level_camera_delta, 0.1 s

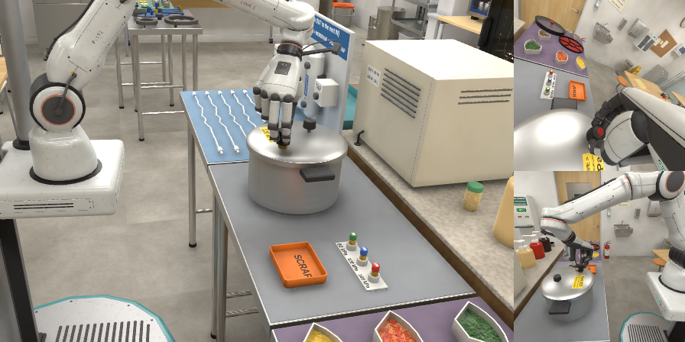R 95 518 1218, 1 100 1, -33 2 -94, 25, tips 22 41 177, 34 88 178, 9 88 178, -14 60 80, -31 59 72. Base. Camera 735, 2 46 89, 100 -5 0

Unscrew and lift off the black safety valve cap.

R500500501499451499485t502525493i498487496m499487495r500501500l501500500 B500500500
